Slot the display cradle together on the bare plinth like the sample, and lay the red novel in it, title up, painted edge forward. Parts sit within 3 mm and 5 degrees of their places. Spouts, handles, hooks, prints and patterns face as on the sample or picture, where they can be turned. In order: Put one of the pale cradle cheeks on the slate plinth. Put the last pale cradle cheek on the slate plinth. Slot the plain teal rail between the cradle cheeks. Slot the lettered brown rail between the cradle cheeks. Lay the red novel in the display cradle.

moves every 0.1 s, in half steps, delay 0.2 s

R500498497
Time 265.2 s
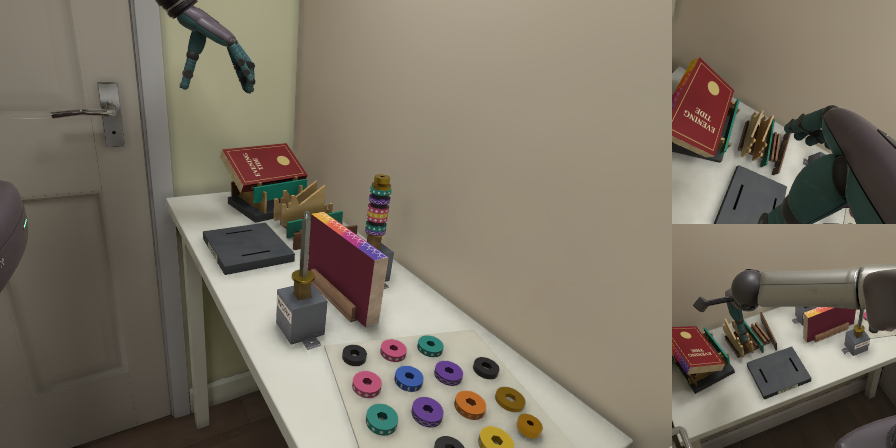C524 R442528465500600500592500539096t515488623i521606624m504606625r487607622l472604602e394449371

hold
Ri501500500r500489501l500498501
Ri502500500m501500500r500458494l502476507
Rm502500500r502437467l506446496
Rm502500500r503451448l507440468
Ri501500500r502479458l505464455
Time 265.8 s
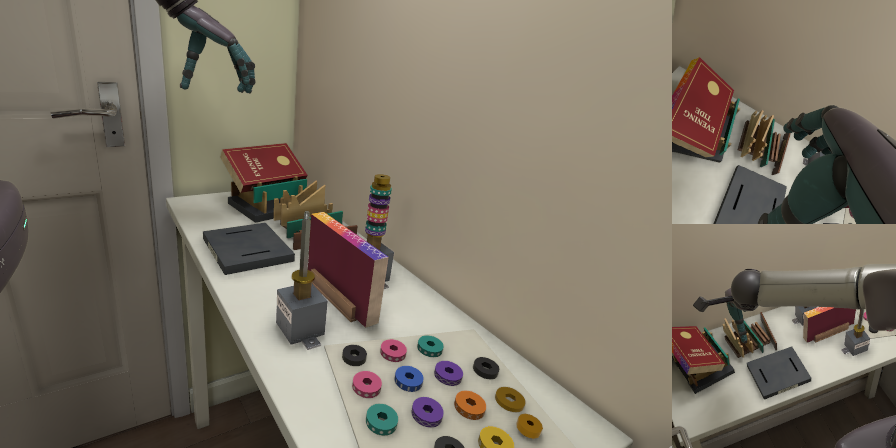C524 R442528465500600500592500539096t515488623i523605624m505606625r488560612l474575609e394449371

Rl501490466
Rl500501485
Rt500501500i500499500m500499500r500501495
R500498497500498500500t500512501i500485501m500488500l501501497
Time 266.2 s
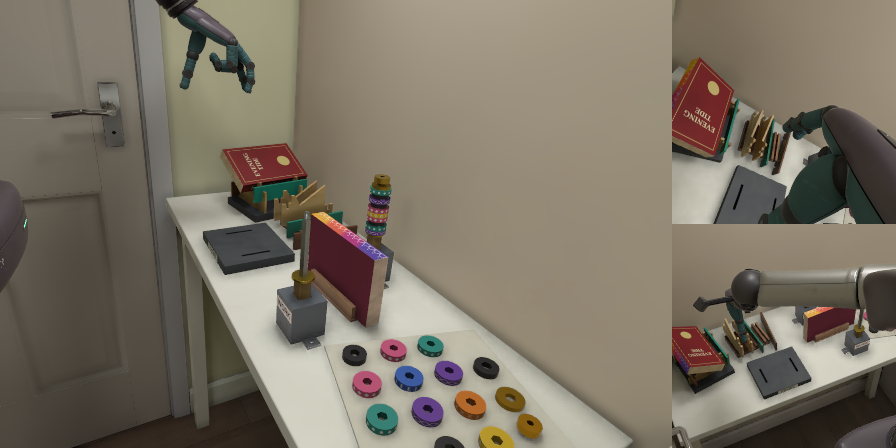C524 R442528465500600500592500539096t515488623i524605624m506606625r490539570l478538562e394449371

R503494500500494500500i500485501
R510496503500486500500t500514501i500488500m500488500l500500499
R517502508498478499500t500512500i500489500m500488500
R527510511497468498500t500513500i500488500m500488500
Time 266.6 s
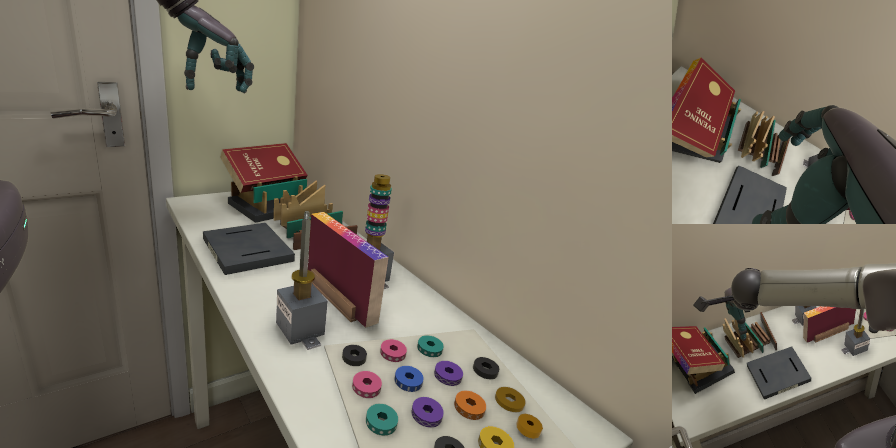C524 R443527466500600499590500544073t515503625i524589625m506592625r490540566l479539560e395449371

R530516513497460498500t500512500i500488500m500488500
R534518515497456498500t500511500i500488500m500488500
R534522515496456499500t500510500i500488500m500488500
R535524514496456499500t500509500i500488500m500488500
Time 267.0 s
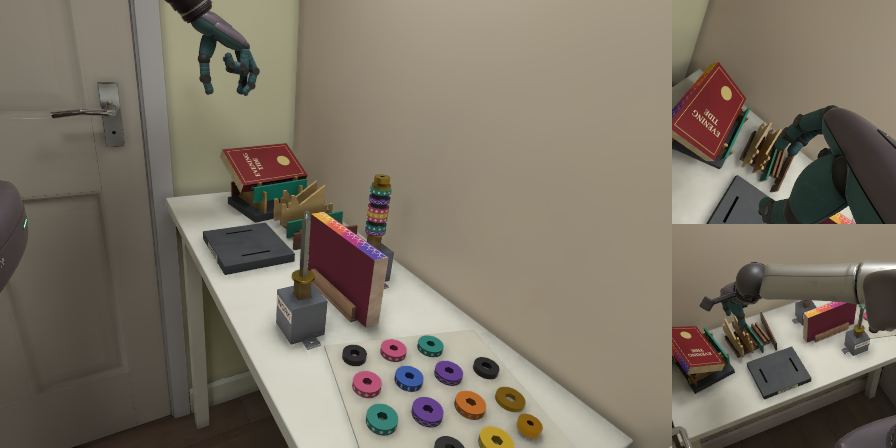C524 R448530468501600497579501561045t515516625i524575626m506578625r490540566l478539560e398449371

R535526514497456498500t500510500i500494500m500488500
R535526514500456497500t500510500i500495500m500494500
R535526514498454496500t500504500m500496500
R535528514498454496500t500501500i500499500m500499500
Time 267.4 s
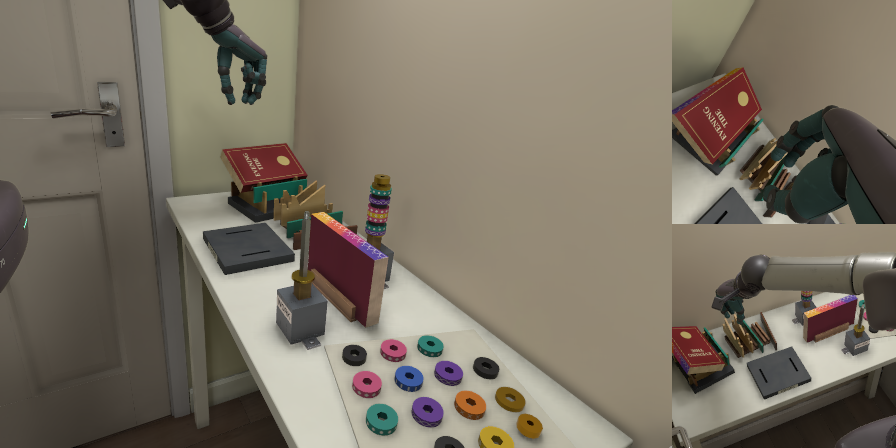C524 R455535471503600495560502580021t515528625i524564626m506564626r490540566l478539560e407452373

R536528512498454496500t501508498i499495499m500494498r500500499l501500499
R536530512498456496500t500502499i500499499m500499499r501500500l501500500
R536530512498456496500t500501500i500501500r500500501
R536532512498456496500m500502501r500500501
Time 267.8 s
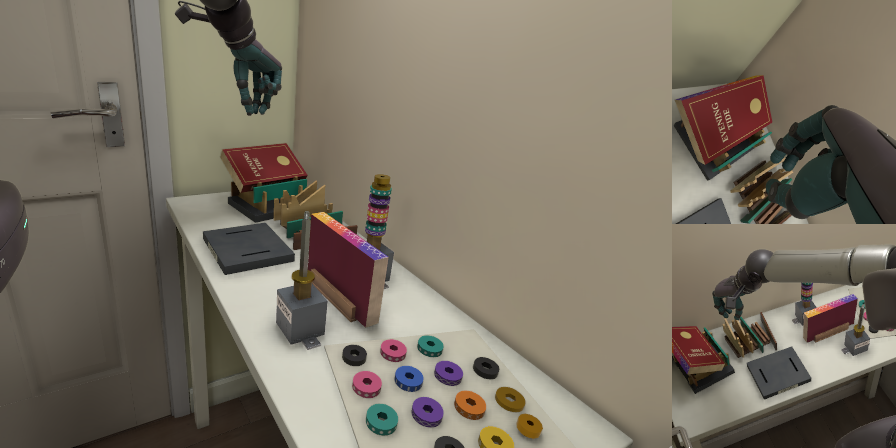C524 R461540474507600495536503593011t516534623i523560625m506560624r490540566l479539559e419457373

R536534512500456497500
R537534511500456497500
R536534509501454496500
R536536509501454496500
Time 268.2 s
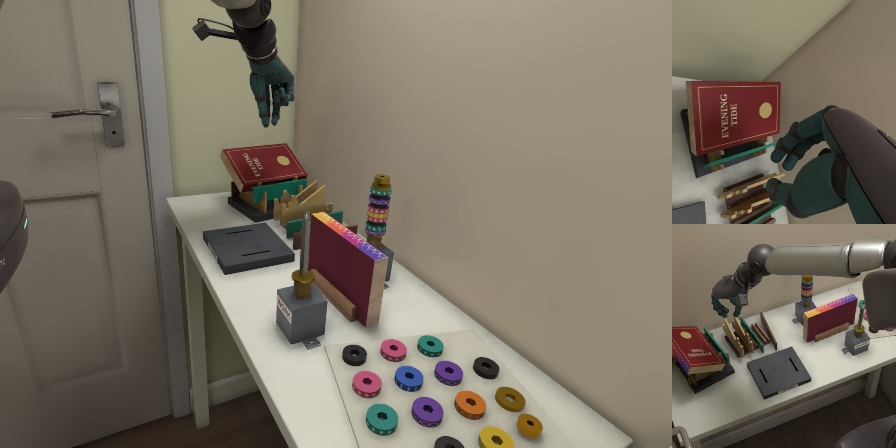C524 R468546477510599496510503599015t515532624i523562625m506562625r490540566l479539560e433465373

R536538509501454496500
R537540511501456496500
R538540509499456494500
R537542508499456494500
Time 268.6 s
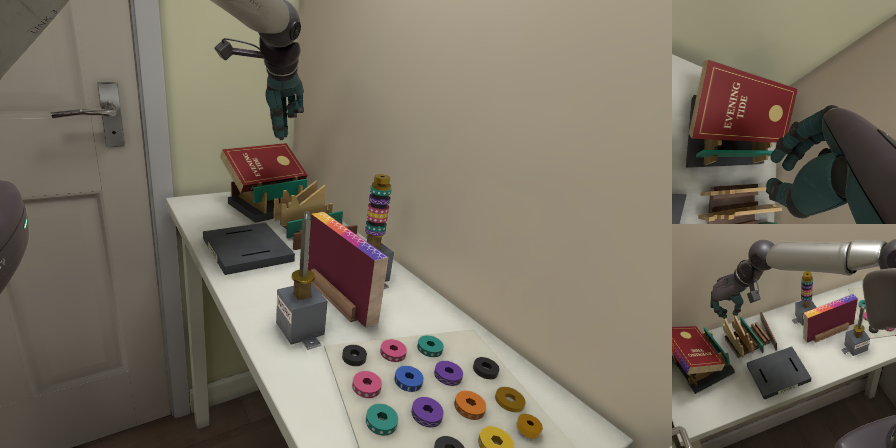C524 R475553479513599499482504598015t515532624i523562625m506562625r490540566l479539560e446477373

R536544509501456496500
R534546508501458496500
R531544506502462497500
R523540503502470497500
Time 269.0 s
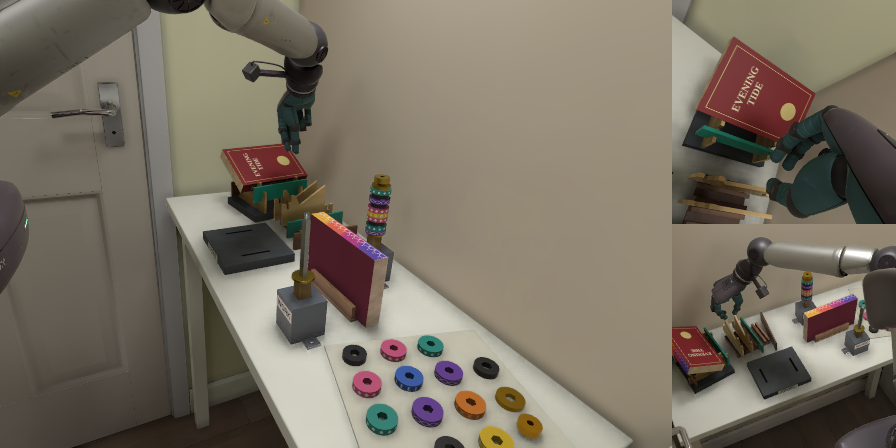C524 R481561481516599503457505590015t515532624i523562625m506562625r490540566l479539560e455491376

R514534501501482498500
R506522499
R501510498
R500500497501498498500
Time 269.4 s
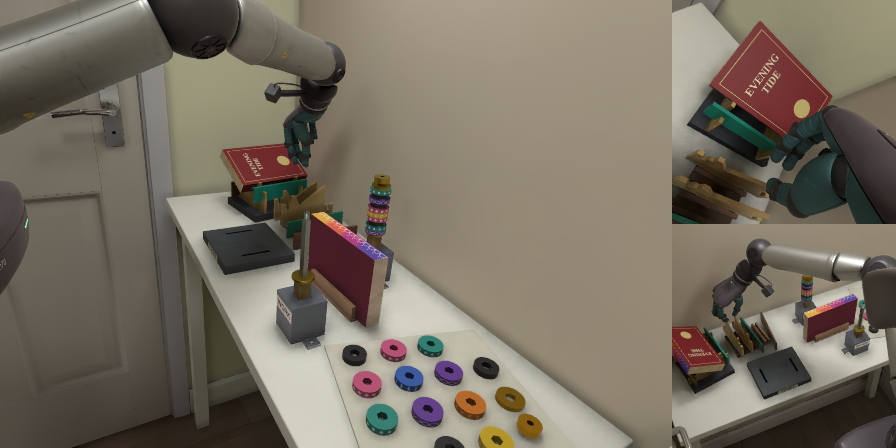C524 R485568482516598506445504583015t515532624i523562625m506562625r490540566l479539560e458499379

R500498497
hold
hold
R500508500
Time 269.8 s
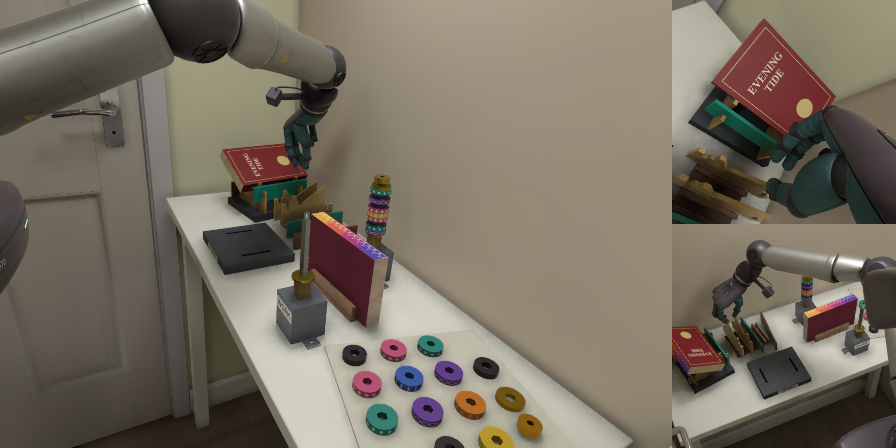C524 R485568482517598506444505583015t515532624i523562625m506562625r490540566l479539560e458499379

R500522500
R502540501497500500500e510532510
R504554501497498500500e510538510
R503558500
R501554498
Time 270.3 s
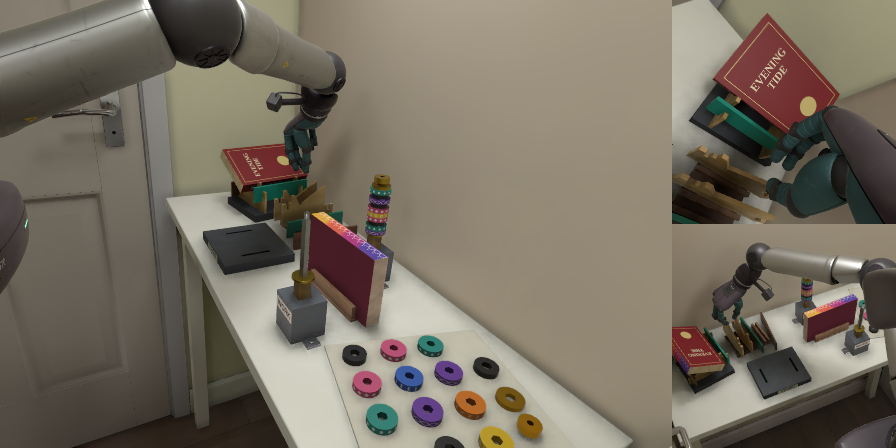C524 R485573482517598505444505583015t515532624i523562625m506562625r490540566l479539560e459503380

R498546499
R498544499t500501500i500499500m500499500
R498536499t500505500i500495500m500495500
R498530496
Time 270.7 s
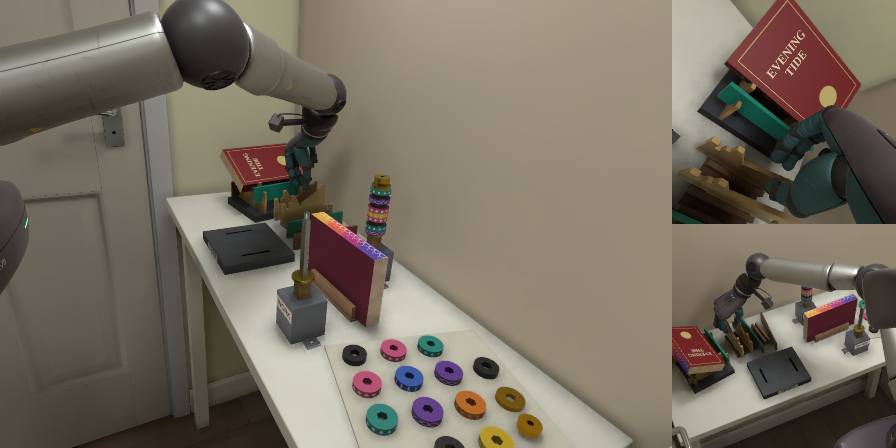C524 R486582483517598505443505582015t515532624i523562625m506562625r490540566l479539560e461508381

R500518497t500504500i500495500m500495500
Rt500504500i500495500m500495500
Rt500504500i500495500m500495500
Rt499500500i500496500m500499500
